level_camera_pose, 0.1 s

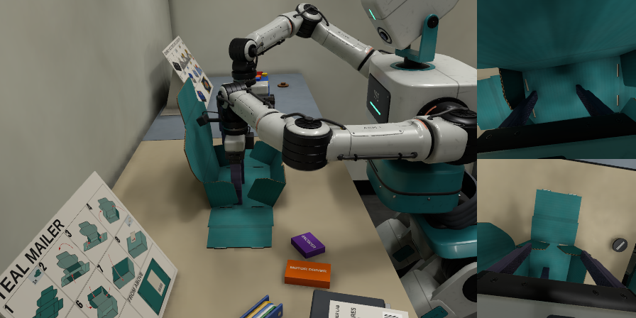R 5 465 1145, 1 100 -1, 100 -1 -5, 128. L -26 544 984, 0 100 0, 6 0 100, 100. Base. Camera 1358, -2 42 91, 100 5 0
R501616536501600499600499495128 L493636496500600500506500600100 B500500500

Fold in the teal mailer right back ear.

R498619537500600500600500495128 L494635496500600500505500600100
